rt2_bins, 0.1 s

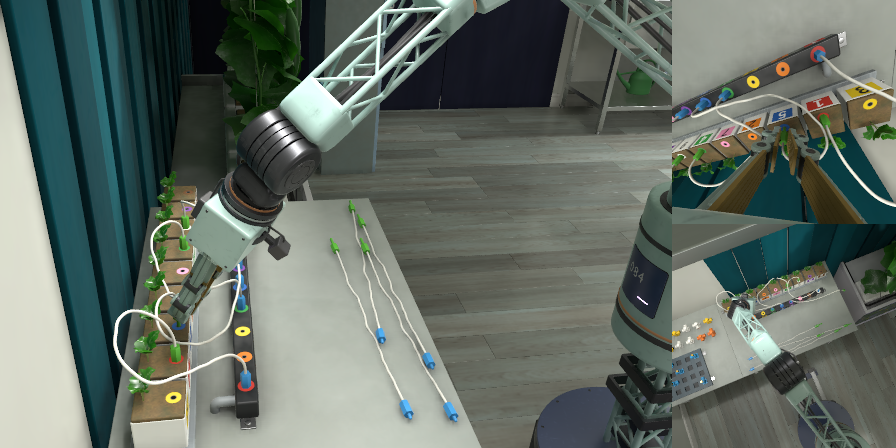R 1087 165 948, 43 -23 -87, 50 87 1, 14. Base. Camera 1007 1041 1583, -16 -86 -49, -99 16 4

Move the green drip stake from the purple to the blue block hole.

0 128 128 122 127 130 128 255 128 128 128
